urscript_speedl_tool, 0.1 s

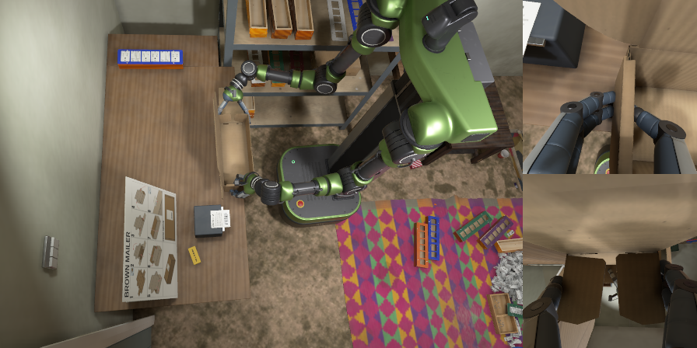R 73 1523 762, 4 43 -90, 99 8 8, 126, tips 0 -74 146, 12 73 146, -12 73 147. L 88 1531 436, -53 85 -6, -10 1 99, 4, tips 0 22 143, 12 1 144, -12 1 145. Base. Camera 2367, 13 94 32, 99 -13 0

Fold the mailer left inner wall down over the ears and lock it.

speedl(in_tool([-0.001, -0.003, -0.001, 0.00, 0.00, 0.00]), a=5) # right
rq_move(27) # right
set_thumb([0.000, 0.000, 0.000]) # right
set_index([0.000, 0.000, 0.000]) # right
set_middle([0.000, 0.000, 0.000]) # right
speedl(in_tool([-0.014, 0.021, 0.039, -0.03, 0.15, 0.02]), a=5) # left
rq_move(255) # left
set_thumb([0.000, 0.000, 0.000]) # left
set_index([0.000, 0.000, 0.000]) # left
set_middle([0.000, 0.000, 0.000]) # left
set_base([0.000, 0.000, 0.00])
